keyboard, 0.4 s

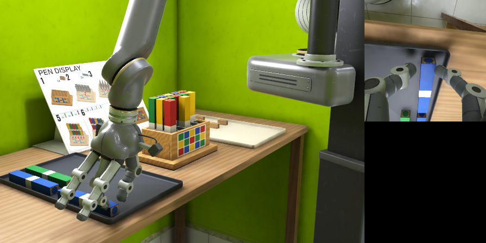R -151 388 888, -14 99 4, -54 -5 -84, 31, tips 0 -28 176, 30 124 157, 0 26 178, -30 125 157. Base. Camera 433, 0 24 97, 100 0 0

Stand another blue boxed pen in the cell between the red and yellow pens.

> a2 f11 s3 x1
